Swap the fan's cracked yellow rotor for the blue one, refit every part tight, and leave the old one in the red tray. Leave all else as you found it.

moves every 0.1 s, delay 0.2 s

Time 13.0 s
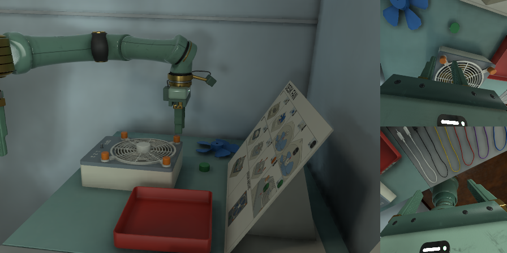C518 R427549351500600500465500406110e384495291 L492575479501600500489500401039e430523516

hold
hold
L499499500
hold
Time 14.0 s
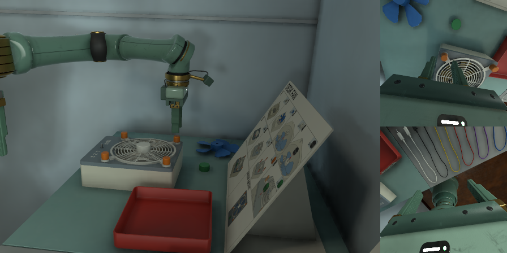C518 R427549351500600500465500406110e384495292 L492580479500600500489500401039e430524516

L499510500
L499505500
L500502500
L500500500500501500500
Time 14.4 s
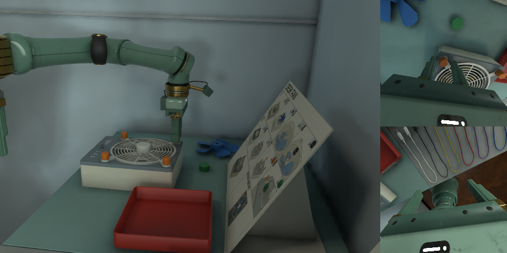C518 R427549351500600500465500406110e384495292 L492584479500600500489500401039e430526516

hold
L499499500500500500461
hold
hold
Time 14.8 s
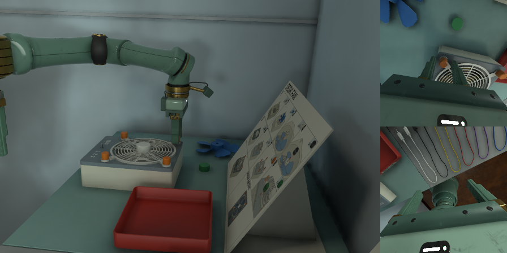C518 R427549351500600500465500406110e384495292 L492584478500600500488500401033e430526516

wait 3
L499496500
L499493500
L500490500
L500492500
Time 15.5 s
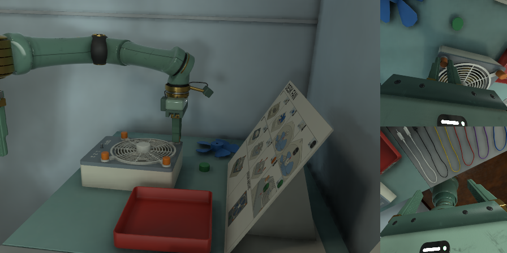C518 R427549351500600500465500406110e384495292 L492583479500600500488500401018e429525516

hold
hold
hold
L507495499
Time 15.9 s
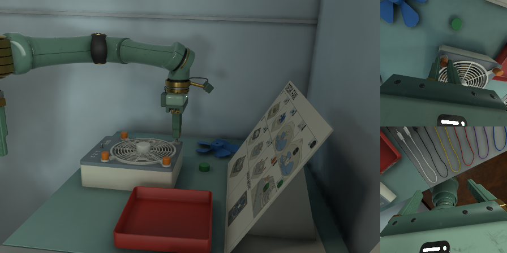C518 R427549351500600500465500406110e384495292 L492581479500600500488500401018e430525516

L515494497
L522507496
L525524496
L520536497
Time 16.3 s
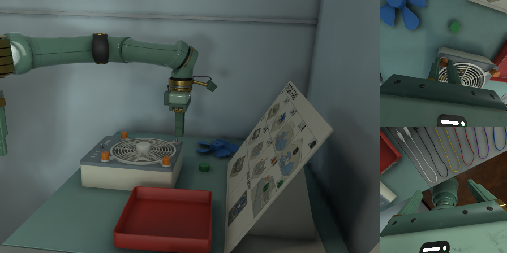C518 R427549351500600500465500406110e384495292 L496580478500600500488500401018e434525512

L512540499
L505536500
L502528500
L500519500
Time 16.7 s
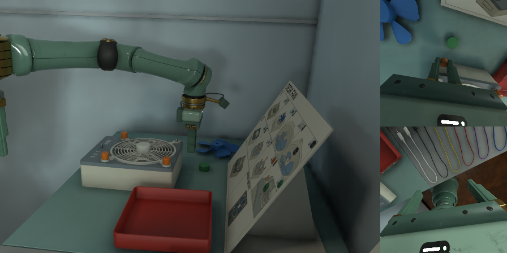C518 R427549351500600500465500406110e384495292 L504596476499600500488500401018e439530506

L499512500e501501499
L499506500
hold
hold
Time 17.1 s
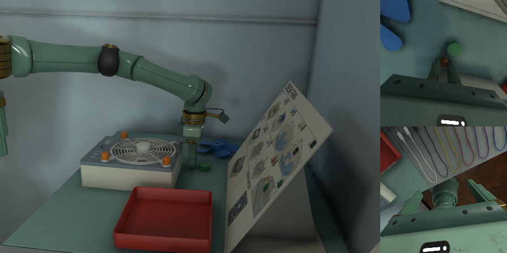C518 R427549351500600500465500406110e384495292 L504603476500600500489500401018e439532506

L500500501500500500514
hold
L499499500
hold
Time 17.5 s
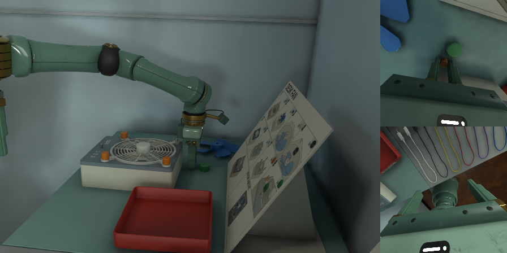C518 R427549351500600500465500406110e384495291 L504604476500600500488500401032e439532505

hold
hold
L499487500
L498473500
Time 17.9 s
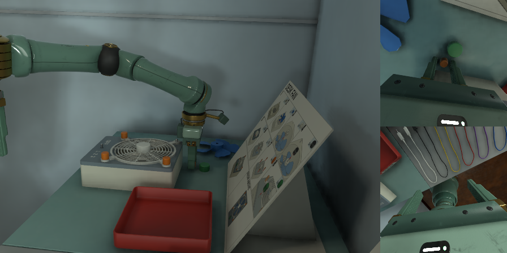C518 R427549351500600500465500406110e384495291 L504603476500600500488500401032e439532506

L495459500
L489453501500500500508
L475457503
L460467505
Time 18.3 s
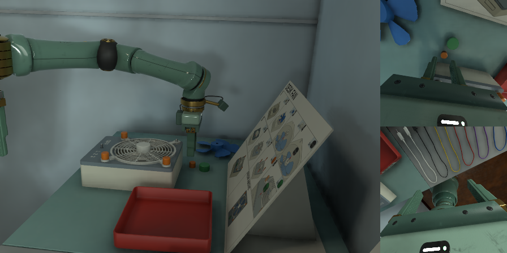C518 R427549351500600500465500406110e384495292 L502588476500600500488500401040e437527509

L450480506
L445489506
L443493506
L443493506
